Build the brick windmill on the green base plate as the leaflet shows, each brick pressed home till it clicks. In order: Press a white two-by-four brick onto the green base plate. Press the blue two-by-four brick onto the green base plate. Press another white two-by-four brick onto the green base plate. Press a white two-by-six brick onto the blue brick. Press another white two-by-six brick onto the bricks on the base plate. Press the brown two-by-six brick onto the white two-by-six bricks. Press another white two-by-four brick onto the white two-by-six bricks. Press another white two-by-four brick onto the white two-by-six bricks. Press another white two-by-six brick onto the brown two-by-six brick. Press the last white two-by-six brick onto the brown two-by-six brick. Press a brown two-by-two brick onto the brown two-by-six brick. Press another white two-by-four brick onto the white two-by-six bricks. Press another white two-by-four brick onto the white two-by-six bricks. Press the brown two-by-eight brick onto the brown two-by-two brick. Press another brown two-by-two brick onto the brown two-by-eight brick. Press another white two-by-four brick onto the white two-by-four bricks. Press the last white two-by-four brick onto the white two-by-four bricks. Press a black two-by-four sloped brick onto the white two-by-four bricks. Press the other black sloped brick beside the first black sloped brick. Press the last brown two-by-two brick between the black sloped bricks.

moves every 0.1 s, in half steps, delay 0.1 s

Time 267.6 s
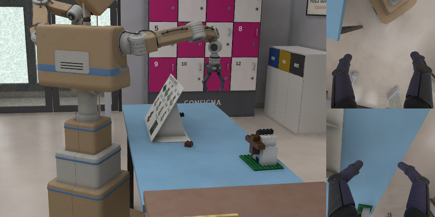C514 R571610796500600500590500543078t500453646i500547647e539529753 L379584844500600500421500439126t500575646i500427647e326498837

B507507503
hold
hold
hold
hold
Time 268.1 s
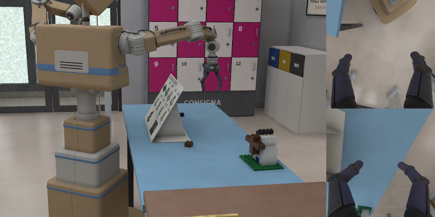C514 R570610798500600500590500543078t500453646i500547647e538529756 L377584845500600501421500438126t500575646i500427647e325498839

hold
hold
hold
hold
R494500502500490500500
R488502507500480500500
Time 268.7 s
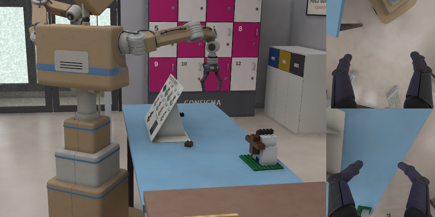C514 R570611799500600500590500543078t500453646i500547647e538529757 L377584845500600500421500438126t500575646i500427647e325498839

R480508510502466499500
R472512513502452499500
R469514515500446500500
R467516516500442500500
R466516515500440500500
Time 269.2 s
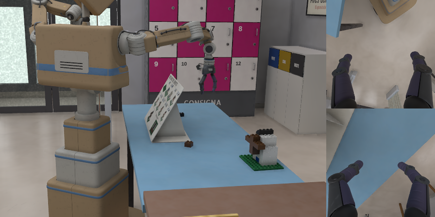C514 R564614802500600500566500575078t500453646i500547647e538530757 L377584845500600500421500438126t500575646i500427647e325498839

R466516515500440500500
R466516515500440500500
R466516515500440500500
R466516517500440500500
R467516516500440500500
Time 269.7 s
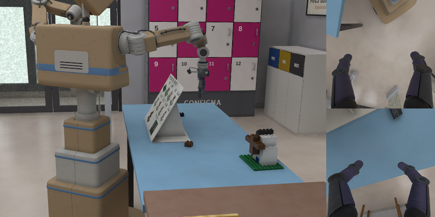C514 R556620807500600500514500599078t500453646i500547647e537530760 L377584845500600500421500438126t500575646i500427647e325498839

R467516516500442500500
R466516515500440500500e495512516
R466516515500440500500
R468518514500442500500
R467516516500440500500e492516520
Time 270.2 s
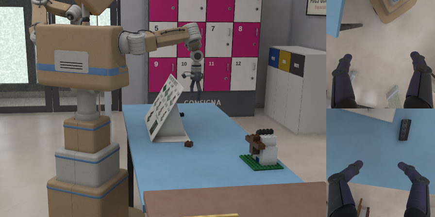C514 R548625811500600500465501594078t500453646i500547647e536532763 L377584846500600500421500438126t500575646i500427647e325498839

R467516516501440502500
R467516516501442502500
R467516516502440499500e488516521
R467516516502438499500
R466518515500440500500
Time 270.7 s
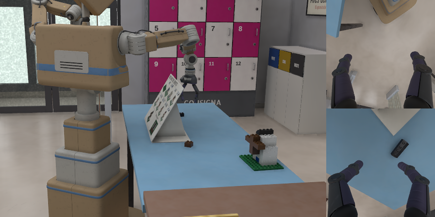C514 R539631817500600500417500555078t500453646i500547647e533536769 L377584846500600500421500438126t500575646i500427647e324499839

R467516516500442500500
R469516515500442500500
R467516516500440500500e483514527
R468516514500440500500
R471516514500444500500
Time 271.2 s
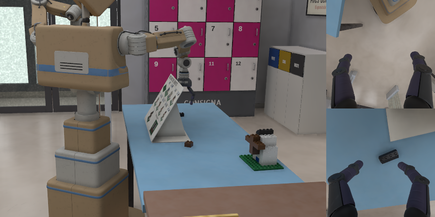C514 R531636822500600500400500503078t500453646i500547647e529538775 L377584846500600500421500438126t500575646i500427647e325498839

R474514512500452500500
R481508509502466499500e489512513
R488504504502478499500e495514506
R493500500500488500500e495510506
hold
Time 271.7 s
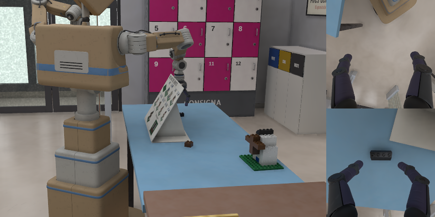C514 R526639825500600500405500469078t500453646i500547647e527541778 L377584846500600500421500438126t500575646i500427647e325498839

hold
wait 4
R500496497
hold
hold
R499498498
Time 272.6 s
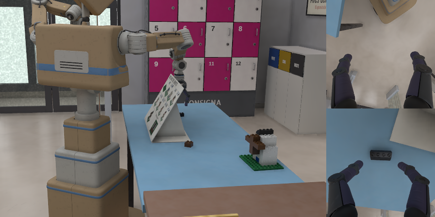C514 R526639825500600500405500468078t500453646i500547647e527541778 L377584846500600500421500438126t500575646i500427647e325498839

R499502498
R499524496
R500546493501502502500
R499552491
R499542496
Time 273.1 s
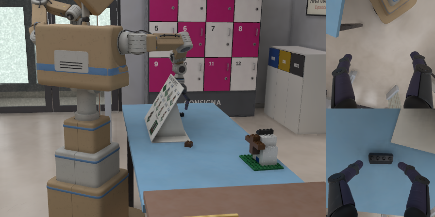C514 R526648824500600500405500469078t500453646i500547647e527546779 L377584846500600500421500438126t500575646i500427647e325498839

R498526497
R498512497
R499502498
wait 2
Rt500504500i500495500
hold
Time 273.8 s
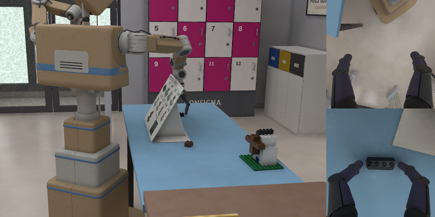C514 R526652824500600500405500469077t500453646i500547647e526549779 L377584846500600500421500438126t500575646i500427647e325498839

hold
Rt500504500i500495500
Rt500504500i500495500
Rt500504500i500495500
Rt500505500i500495500
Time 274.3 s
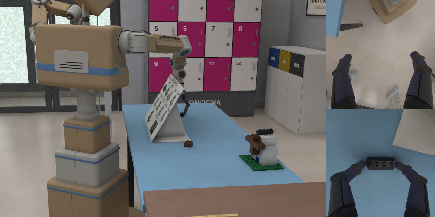C514 R526652824500600500405500469063t500459646i500539647e526549779 L377584846500600500421500438126t500575646i500427647e325498839

Rt500505500i500495500
Rt500506499i500490498
Rt500520496i500470492
Rt500532490i500454481
Rt500536488i500450478
Rt500537487i500450478
R499490498
R500482497
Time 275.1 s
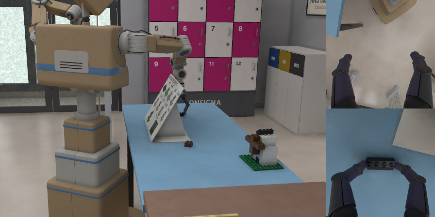C514 R526652824500600500405500469056t500463646i500536646e526549779 L377584846500600500421500438126t500575646i500427647e325498839

R502472496i500449477
R503464493499500498500
R506458491499508498500
R512458489500520500500
R518460487500536500500
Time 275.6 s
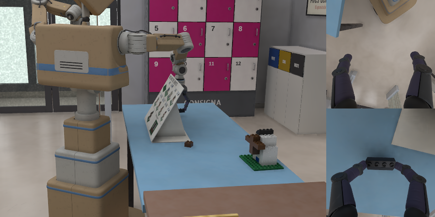C514 R527645823500600500404500471056t500463646i500536646e528544777 L377584846500600500421500438126t500575646i500427647e325498839

R521464482500546500500
R525468480500554500500
R526472481500558500500
R529474479500560500500
R531474478500560500500
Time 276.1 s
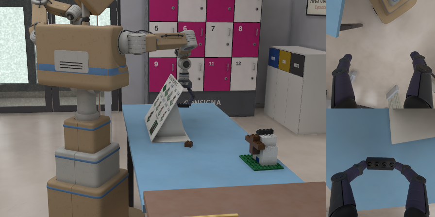C514 R534635819501600501402500520056t500463646i500536646e534541769 L377584846500600500421500438126t500575646i500427647e325498839

R531476478500560500500e511490485
R529476479500560500500
R529474479500560500500
R528476477498558501500
R530476476500560500500e505488484
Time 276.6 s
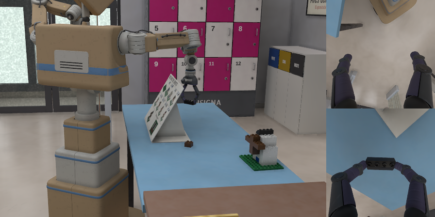C514 R543629813500600500428500570056t500463646i500536646e537539763 L377584846500600500421500438126t500575646i500427647e325498839

R528476477500558500500e503486488
R530476476500558500500e505486486
R529476479500560500500e505484489
R529478479499560498500e503490493
R529476479499558498500e503496493
